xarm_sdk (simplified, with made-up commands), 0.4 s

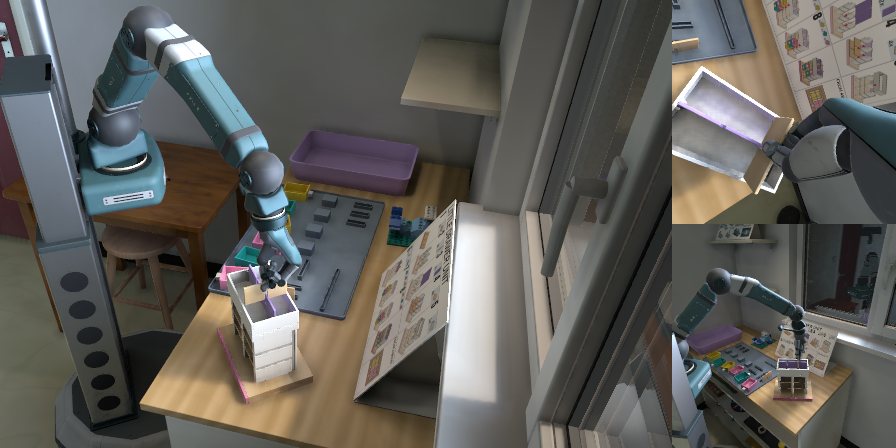R 263 -522 236, -53 -7 -85, 83 -23 -50, 0, tips 35 56 117, 21 52 123, 6 40 64. Base. Camera 49 -1319 948, 34 75 -56, 92 -38 5
arm.set_servo_cartesian([263.1, -522.0, 236.3, -149.5, 10.1, 80.5])
arm.set_gripper_position(0)
arm.move_thumb(34.6, 55.5, 116.6)
arm.move_index(20.7, 51.9, 122.9)
arm.move_middle(5.6, 40.2, 64.2)
base.move(0.0, 0.0, 0.0)

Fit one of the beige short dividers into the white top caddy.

arm.set_servo_cartesian([263.3, -521.9, 231.8, -149.5, 10.1, 80.5])
arm.move_thumb(21.0, 65.3, 111.9)
arm.move_index(21.2, 49.0, 121.7)
arm.move_middle(5.6, 40.2, 64.1)
base.move(-0.1, 0.0, 0.0)
